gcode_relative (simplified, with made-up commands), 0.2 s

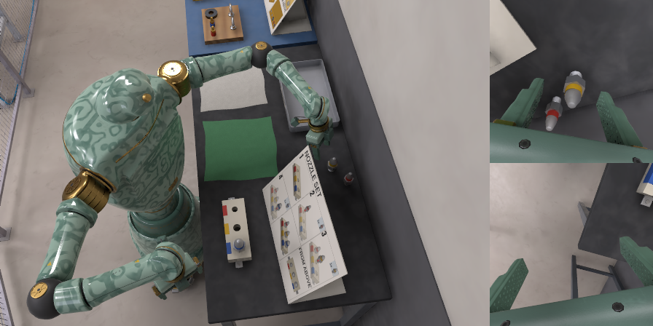R 415 -313 215, -1 0 -100, 43 90 0, 110. L 592 335 114, 24 -7 -97, 9 99 -5, 64. Base. Camera 756 -468 1402, -26 42 -87, 89 46 -4

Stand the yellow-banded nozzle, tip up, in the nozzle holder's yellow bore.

T2 G91 G1 X31.6 Y2.7 Z1.3 A1.2 B1.9 C5.2 S64.2
